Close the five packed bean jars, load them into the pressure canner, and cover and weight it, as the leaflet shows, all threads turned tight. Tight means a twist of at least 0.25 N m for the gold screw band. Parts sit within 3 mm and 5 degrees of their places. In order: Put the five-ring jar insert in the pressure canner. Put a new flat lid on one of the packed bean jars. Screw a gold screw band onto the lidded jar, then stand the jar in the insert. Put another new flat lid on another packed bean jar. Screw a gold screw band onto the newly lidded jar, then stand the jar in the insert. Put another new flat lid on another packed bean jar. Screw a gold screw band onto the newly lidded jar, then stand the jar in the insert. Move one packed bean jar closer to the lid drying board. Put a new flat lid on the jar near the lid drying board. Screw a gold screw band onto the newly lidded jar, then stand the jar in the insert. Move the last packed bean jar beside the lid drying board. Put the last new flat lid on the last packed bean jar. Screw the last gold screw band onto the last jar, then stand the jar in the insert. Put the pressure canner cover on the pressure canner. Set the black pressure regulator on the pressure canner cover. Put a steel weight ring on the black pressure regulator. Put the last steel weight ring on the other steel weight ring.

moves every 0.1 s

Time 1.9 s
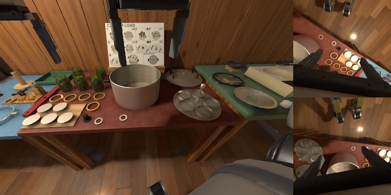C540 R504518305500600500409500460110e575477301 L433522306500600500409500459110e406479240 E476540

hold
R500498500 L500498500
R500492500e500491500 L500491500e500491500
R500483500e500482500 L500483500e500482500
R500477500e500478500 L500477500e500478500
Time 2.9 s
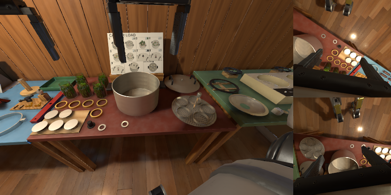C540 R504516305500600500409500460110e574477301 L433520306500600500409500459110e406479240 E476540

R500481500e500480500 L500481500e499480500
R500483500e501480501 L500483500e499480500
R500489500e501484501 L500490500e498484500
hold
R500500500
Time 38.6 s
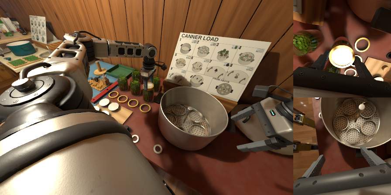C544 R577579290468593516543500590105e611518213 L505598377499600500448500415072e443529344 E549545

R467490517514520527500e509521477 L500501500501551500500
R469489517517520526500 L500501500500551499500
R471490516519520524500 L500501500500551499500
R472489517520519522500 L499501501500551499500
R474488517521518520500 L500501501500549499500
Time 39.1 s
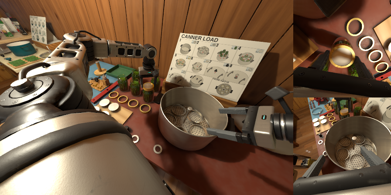C544 R561573300446560558573499569105e615531201 L505598377500600500400500493072e443529344 E549545

R481491512516514515500 L500501501500536500500
R487494507510508509500 L500501500501522500500
R491496506508506505500 L500501501500515499500
R492497506507506504500 L500501501500513499500
R493496506507506504500 L500501500500513500500
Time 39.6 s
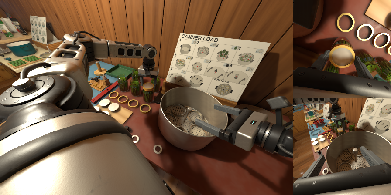C544 R555570304449540576583499556105e615533199 L505599377500600500405500532072e443529344 E549545

R489497504506503505500 L500501500500514500500
R488496503506503505500e498529498 L500501501500514499500
R488496505507505505500e494557493 L500501501500518499500e499499500
R489494508509507505500e487568493 L500501500500524500500
R487493509509508505500e480566497 L500501500500528500500
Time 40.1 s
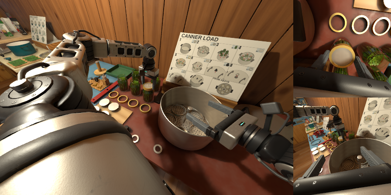C544 R548567306453524585587500549105e612550198 L505598377500600501423500563072e443528344 E549545

R489494508508508504500 L500501500499531500500
R494497505506505503500 L500501501499539500500
L500501501500547500500
L500501500500550500500
L500501500500551500500
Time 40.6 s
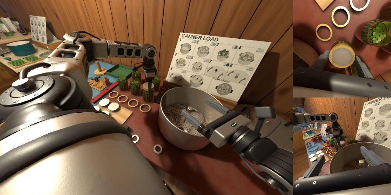C544 R546566308457517589590500543105e606565197 L505598377500600500492500600072e443529344 E549545

R500500500 L500501500499551500500e502498501
L500501500499551500500
L501501500499551501500
L500501500500551501500
L500501500499551501500
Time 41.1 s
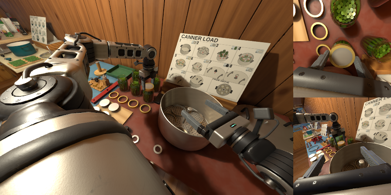C544 R546567308457517589590500543105e605566197 L505599378500600500577500564072e443530344 E549545

Re501500500 L500501500499551500500e501498500
L500501500500552501500
L500501500500552501500
L500501500500551501500
L500501499500551501500
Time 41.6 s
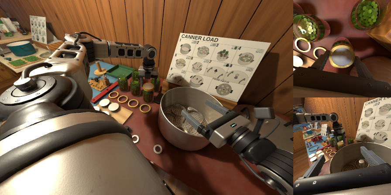C544 R546567308457517589590500543105e606565197 L505599378500600500597500474072e443530344 E549545

L500501500500551501500
Re501500500 L500501500500546501500e501498500
L500501500500528501500
hold
hold
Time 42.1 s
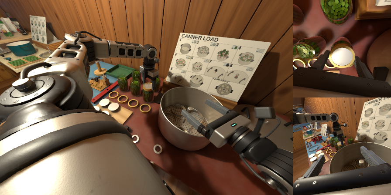C544 R546566308457517589590500543105e606565197 L505599378500600500570500428072e443529344 E549545

L499501500500500500500
hold
hold
R501500501
hold
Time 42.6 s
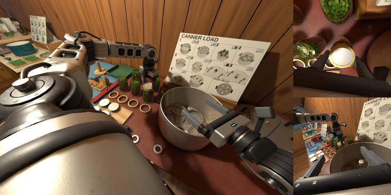C544 R546566308457517589590500543105e606565197 L505599378500600500570500428072e443529344 E549545

hold
L500499500
L500487500500498501500
L501471499501494501500
L504455498501484499500
L504449495500473499500
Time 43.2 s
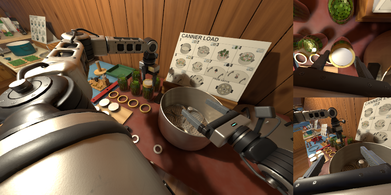C544 R546566308457517589590500543105e606565197 L505592377499600500575501433072e442527343 E549545

L504449494500468500500
L505455492500467500500e503486500
L507461490501467500500
L508465488501466500500
L509468486500466500500
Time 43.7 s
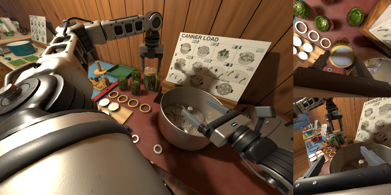C544 R546566308457517589590500543105e606565197 L508566372499600500600501494072e443521343 E549545

L511471484500466499500
L513474481500466499500
L514478479500466500500
L515483476500467500500e509490501
L516487474500466500500e510490501
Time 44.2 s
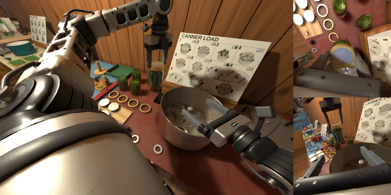C544 R546566308457517589590500543105e606565197 L515555362500600499584501554072e448517344 E549545

L517491473500466500500e510491501
L518495472500466500500e512492501
L519498470500466500500e514492501
R499500501 L520499468500466500500e515491501
R495501509 L522499465500466500500
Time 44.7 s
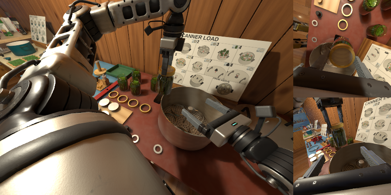C544 R546566309457517589590500543105e606565198 L525553346500600500535500594072e454512345 E549545

R491504519 L523501463500467500500
R486506530 L521506467500473500500
R482507537 L516508474500480500500
R480507539 L509505486499489500500
R481507538
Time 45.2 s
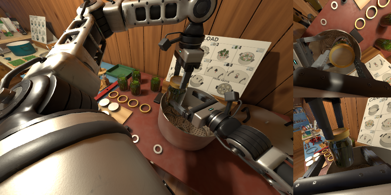C544 R538569325457517589590500544105e598570214 L535556331500600499492501600072e464510345 E549545

R484507533e484500532
R487505525e488497524
R493502513e492499513
Re497501504
hold
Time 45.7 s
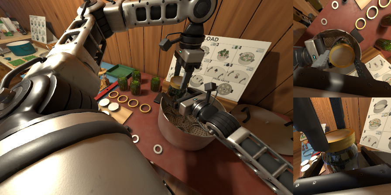C544 R533571336457517589590500543105e592570225 L535556331500600499492501600072e464510345 E549545

hold
hold
R500500500
R500500500500500500464
hold
hold
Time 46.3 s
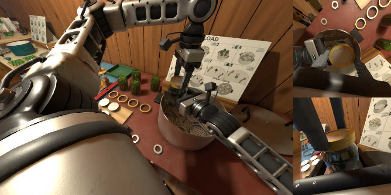C544 R533571336457517589590500543080e592570225 L535556331500600499492501600072e464510345 E549545

L499498499
hold
L499498499500500500500
L500498499500509500500
L500498499500525500500e500499500
L500498500500535500500
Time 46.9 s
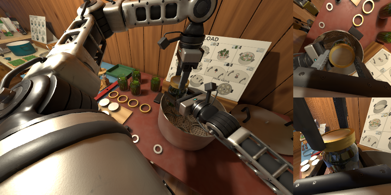C544 R533571336457517589590500543080e592570225 L535556331500600499516501599072e464510345 E549545

L499498500500537500500
L499499500500535500500
L499499499500532501500
L500498499500529501500e502499500
L500498499500525500500
